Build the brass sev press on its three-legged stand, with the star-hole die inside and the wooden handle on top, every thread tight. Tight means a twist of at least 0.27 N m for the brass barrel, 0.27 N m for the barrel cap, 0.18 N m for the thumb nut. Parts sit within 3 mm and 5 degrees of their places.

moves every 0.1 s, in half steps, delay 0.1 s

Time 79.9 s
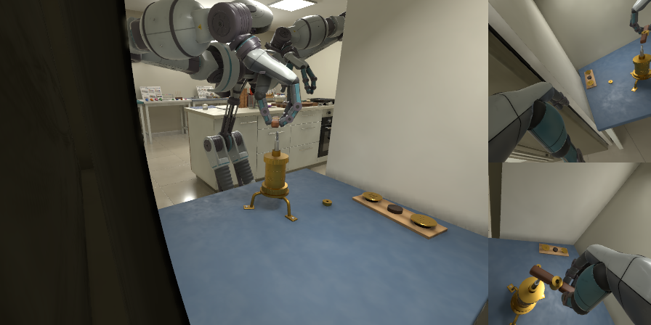C520 R522523410500600498600500491015t522539652i533574654m509575654e400470468 L562510538500600501429499570119t521513652i530370654m506370654e640429612

R508522520504488499500
R499520506
R498508502
hold
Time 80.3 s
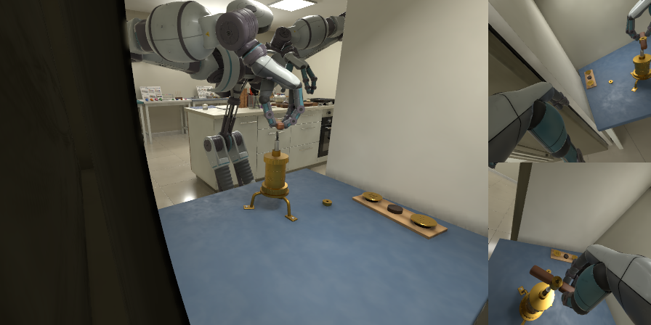C520 R524527414501600500600499500015t522539652i533574654m509575654e401470468 L562510537500600501429499570119t521513652i530370654m506370654e640429612

Rt500514496m500492497
hold
hold
hold
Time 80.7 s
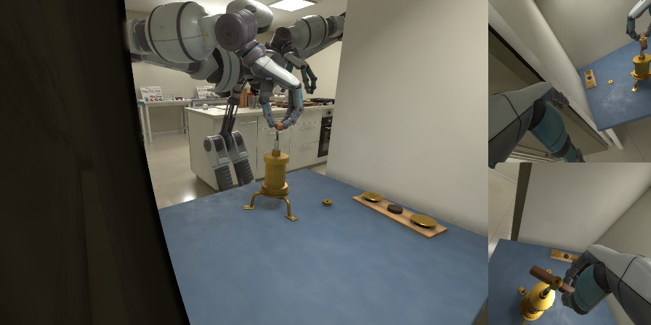C520 R524526414501600500600499500015t522539652i533574654m509574654e401470468 L562510538500600501429499570119t521513652i530370654m506370654e640429613

R504510501
R506518501
R506522501
R502520500
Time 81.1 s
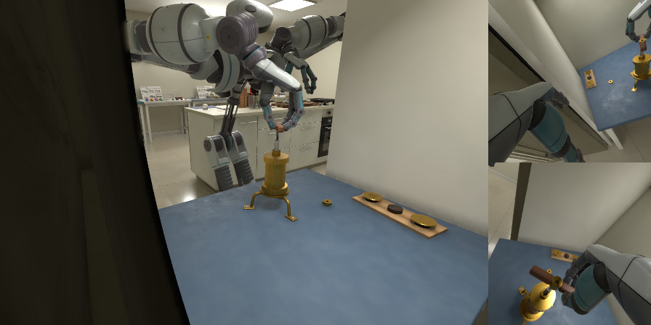C520 R525529414501600500600499500015t522539652i533574654m509574654e402470467 L562510537500600501429499570119t521513652i530370654m506370654e640429612

R500520500
R500520500
R500520500
R500518500
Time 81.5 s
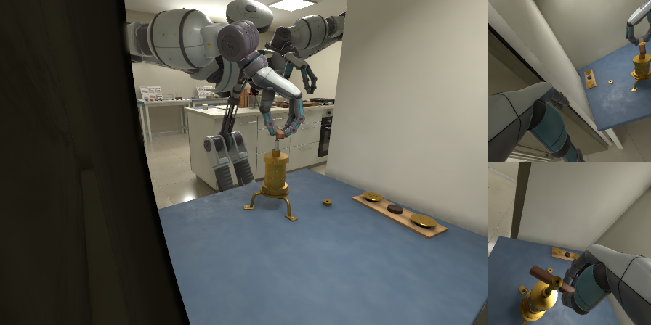C520 R525534414501600500600499500015t522539652i533574654m509574654e402471467 L562510537500600501429499570119t521513652i530370654m506370654e640429612

R500516500
R500516500
hold
hold
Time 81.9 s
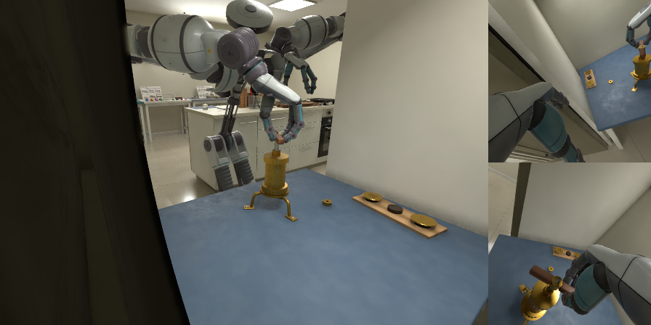C520 R525537414501600500600499500015t522539652i533574654m509574654e402472467 L562510538500600501429499570119t521513652i530370654m506370654e640429612

hold
R500502500
hold
hold
